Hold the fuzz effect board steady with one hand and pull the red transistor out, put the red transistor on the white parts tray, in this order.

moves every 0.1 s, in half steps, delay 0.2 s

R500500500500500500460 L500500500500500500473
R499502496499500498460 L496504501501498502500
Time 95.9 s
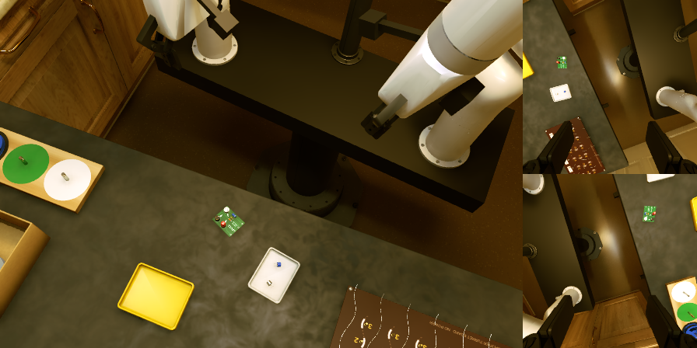C564 R475646377514599494434505425089e459608483 L547636340483598514570502571089e636608394

R497506493499498498460 L492508501500494504500
R497510486499498496460 L485516499500488506500
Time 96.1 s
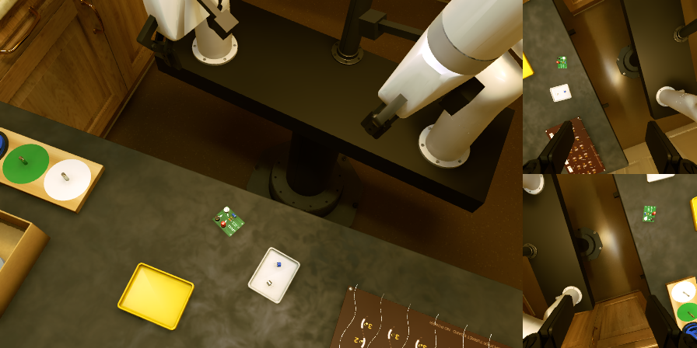C564 R475646377514599494434505425084e459608483 L547636340483598514570503571084e636608394

R497514480496496495460 L477522500500482511500
R495518474495494491475 L468532501501478515500
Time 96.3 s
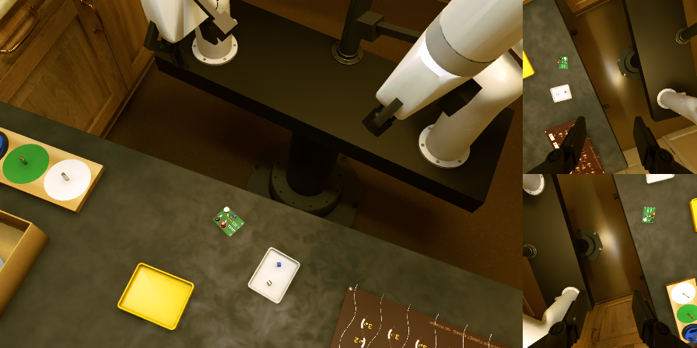C564 R474646376515599494435505424048e459608483 L546637340481597513568504573062e636608394

R491522469495494491500 L462538501501472519500
R490526463492492490500 L457544499501468521500
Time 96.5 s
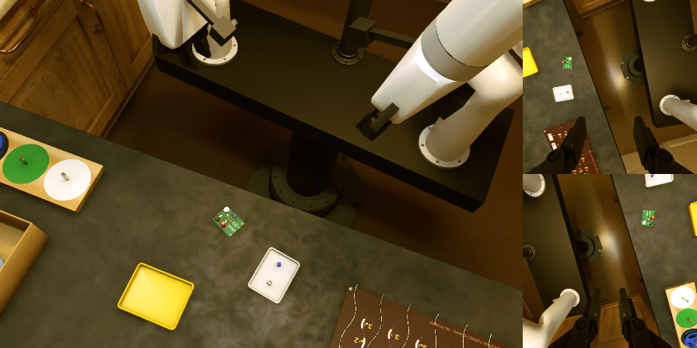C564 R474648374517598493436505423016e459608482 L543639340476596512563506577062e637609395

R491528459491492488500 L453546500499466522500
R489534453490490485500 L451546501500464523500
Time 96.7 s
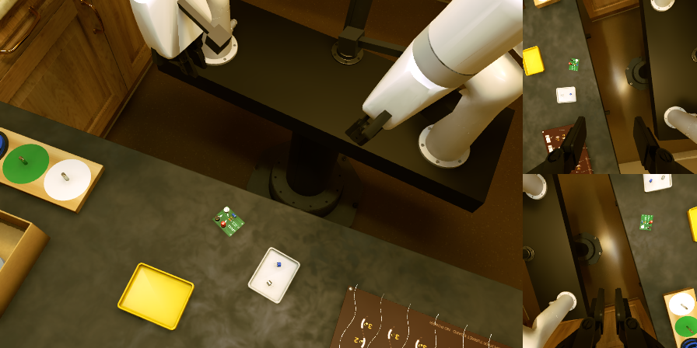C564 R473650370520598492438506422014e460608481 L539643340470595510555509583062e639610397

R489536447490490485500 L453548500500464523500
R488540445489488483500 L453546500498464524500
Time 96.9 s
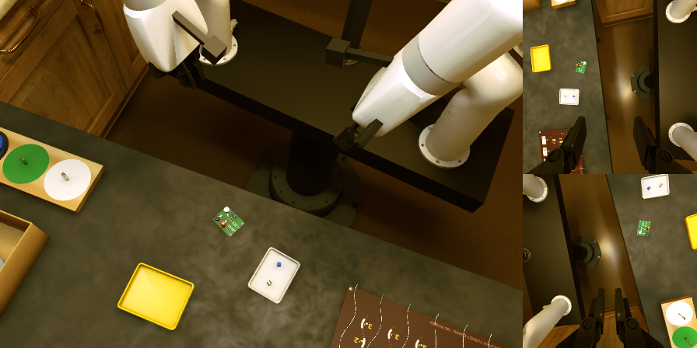C564 R473653366525596490441507420014e460607479 L534648340462592506544512589062e641610399

R487538443487488483500 L452548503498466524500
R485538444487488483500 L453546500498464524500
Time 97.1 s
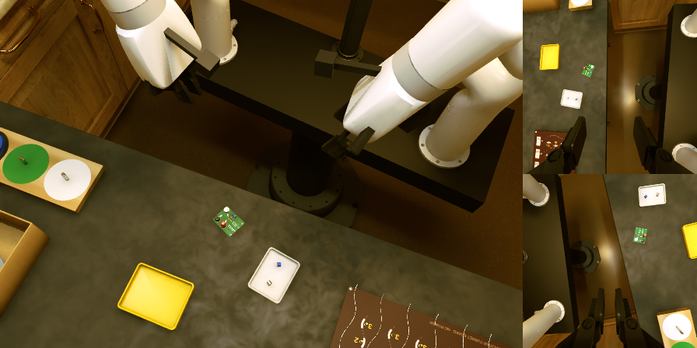C564 R472657361531594488444507417014e460607475 L530652339455589501531515594062e643611401

R489538442487488483500 L454548498500464523500
R491542441487488483500 L452548499500464523500
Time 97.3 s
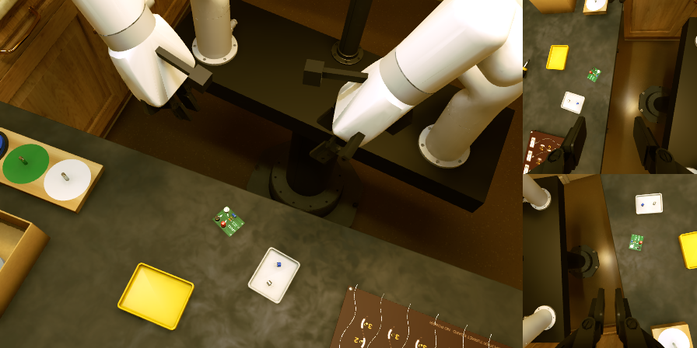C564 R470660355537592486448507415014e461606471 L525657340449586495519517597062e644612403

R492542443487490483500 L454548496500464523500
R496544444489490483500 L454548496498464524500
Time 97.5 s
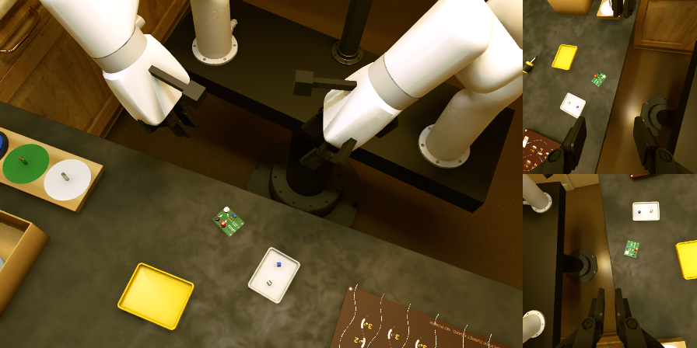C564 R470664349542589484453507412014e463606465 L521662339444582489506518598062e643612404

R499546447489488483500 L455548493498464524500
R502546448487488483500 L455550493500466523500
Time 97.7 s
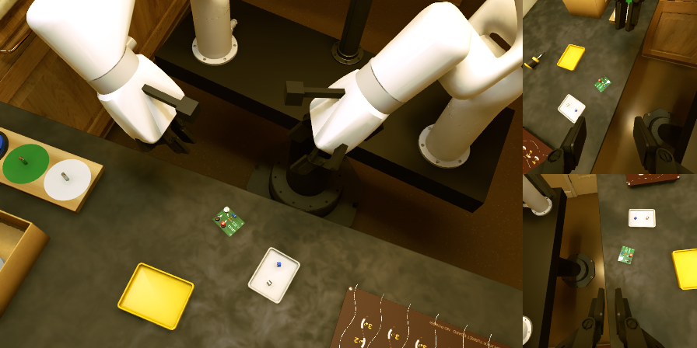C564 R469669344548586483456506410014e465606459 L516666339439577481492518598062e641612405

R505550449487488483500 L456550491500466523500
R512548453489490483500 L455550489498464524500
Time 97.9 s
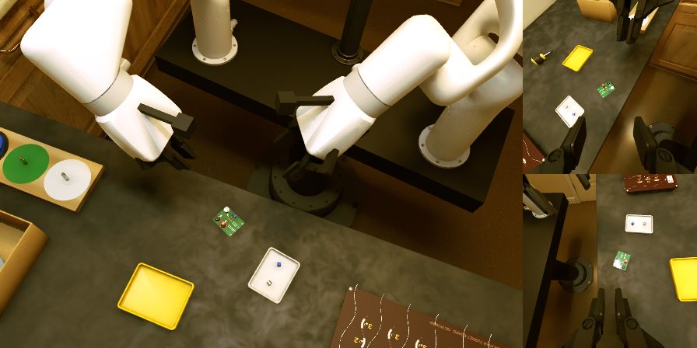C564 R469673338554582482461506408014e468607452 L512671338436573474479517596062e638610405

R516550456489490483500 L455550487498464524500
R519546465490490485500 L459548488500466523500
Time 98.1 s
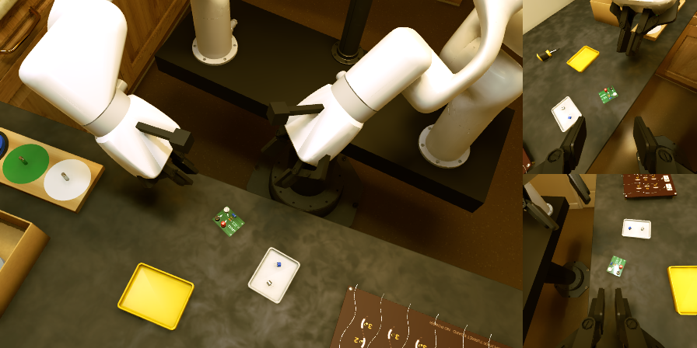C564 R470678333559579481465504406014e470609445 L507676337435568466467515593062e632609404

R519540471491492486500 L463544486499468522500
R522534479491492488500 L465540485499470522500
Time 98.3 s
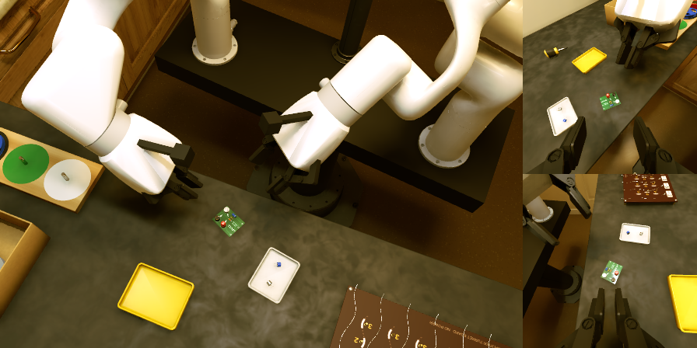C564 R472683329564574481469503405014e472612438 L503680335434563458455512588062e622607405

R521530482492494490500 L464538484499470520500
R520530486495494491500 L470542481501470519500
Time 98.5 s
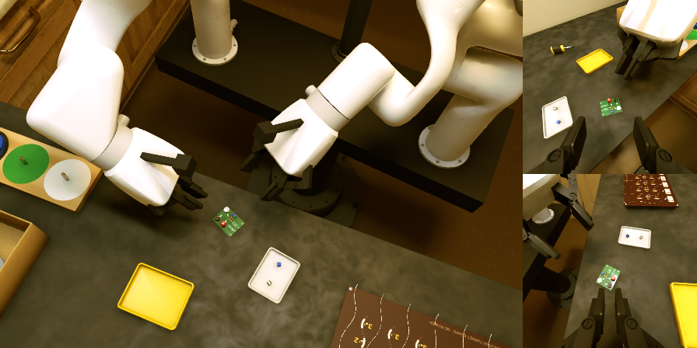C564 R474687327568571481471502404014e472614433 L499684334435558451445508583062e612608407

R520524490e510512481 L470540483501476515500
R516518492 L478538481500484511500
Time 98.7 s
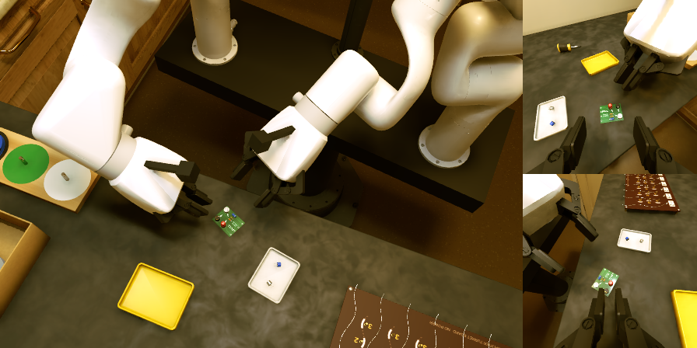C564 R476690325571568481474500403014e473615431 L496688332437554444436504577062e602610409

R516512496 L481528484500492506500
R508510499 L488522490
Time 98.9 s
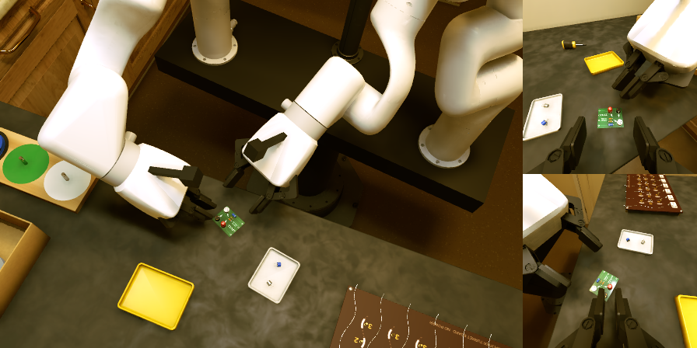C564 R478692324572567481475500403014e473616429 L493692330439551440430501572062e593613413

L492510495
R504502499
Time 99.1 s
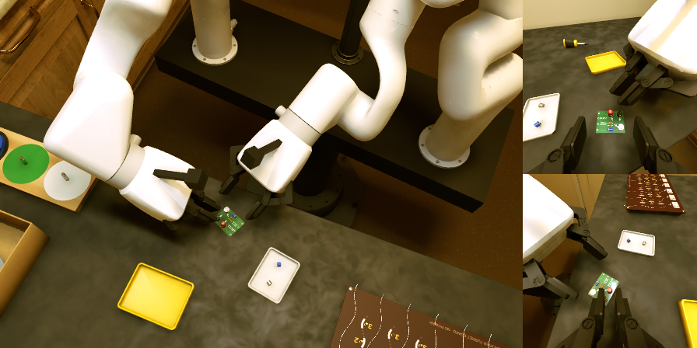C564 R479693324572567481475500403014e474617428 L492695328439550438429500570062e588616413

L497500499
hold
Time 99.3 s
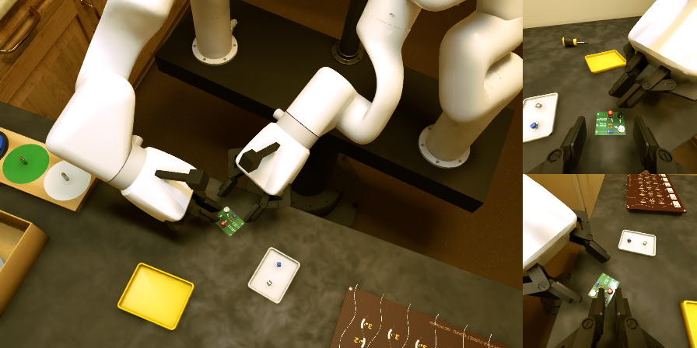C564 R480693324572567481475500403014e474617428 L491696328439550438429500570062e586616412

hold
hold
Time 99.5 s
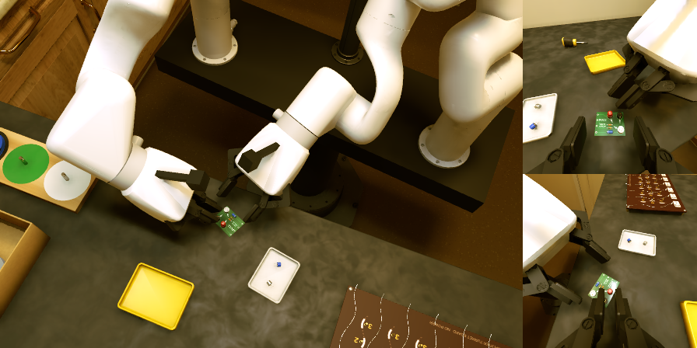C564 R480694324572567481475500403014e474617428 L491696328439550438429500570062e586616412

R504502499 L497504497
R507504497 L493510492
R514508497 L489516489
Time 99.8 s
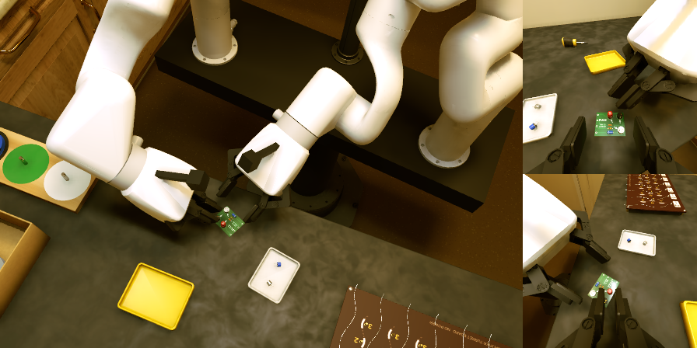C564 R480694323572567481475500403014e474617428 L491696328439550439429500570062e585616412

R516510496 L488518490
R515512494 L490522491
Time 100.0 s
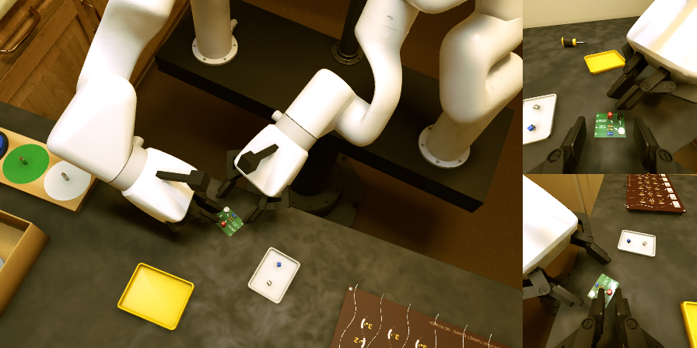C564 R480694323572567481475500403014e475617428 L490696327439550439429500570062e584617412

R515512494 L491520493
R513512495 L496518495
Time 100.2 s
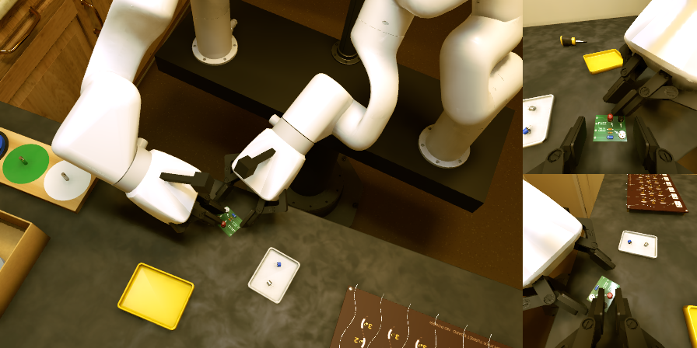C564 R482695323572567481475500403014e475617427 L489698326439550438429500570062e582618411

R512510498 L497514499
R507508497
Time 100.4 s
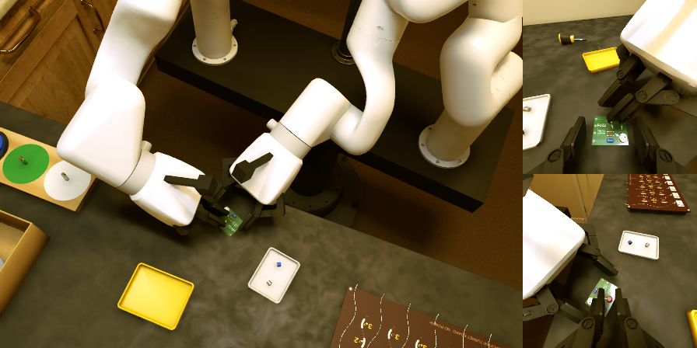C564 R483696322572567481475500403014e475618427 L488700325439550438429500570062e579619410

R506506498 L500506500
L500502500
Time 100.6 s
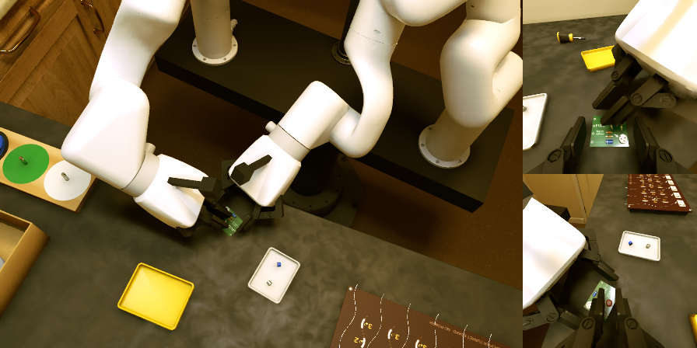C564 R484697322572567481475500403014e476618427 L488702325439550439429500570062e578620410

hold
hold
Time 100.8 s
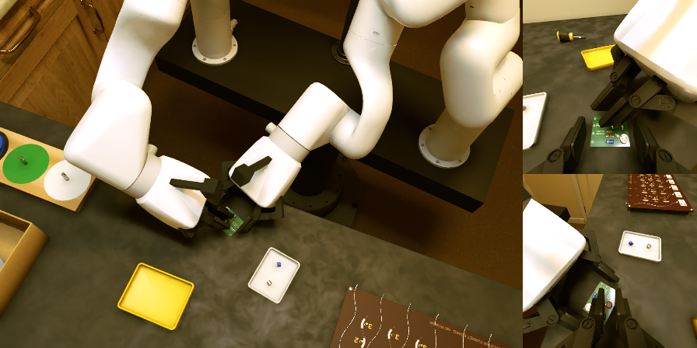C564 R485698322572567481475500403014e476618426 L488702325439550438429500570062e578620410

L500500500500500500478
hold
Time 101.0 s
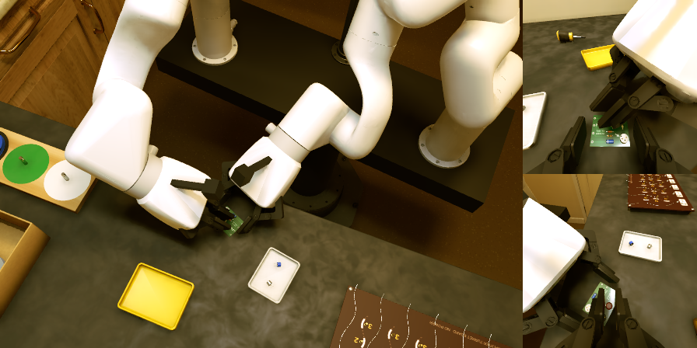C564 R485698322572567481475500403014e476618426 L488702325439550439429500570062e577620410

hold
hold
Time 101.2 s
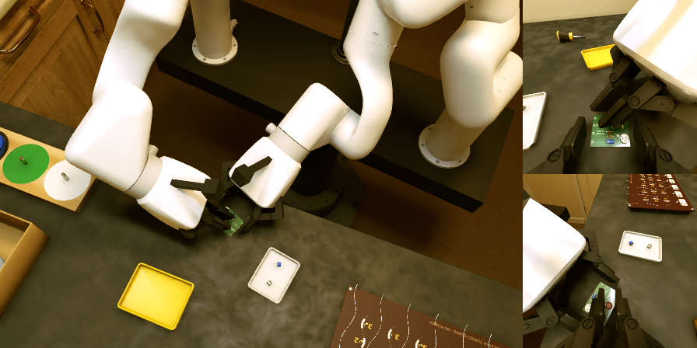C564 R485698322572567481475500403014e476618426 L488702325439550438429500570059e577620410

hold
hold
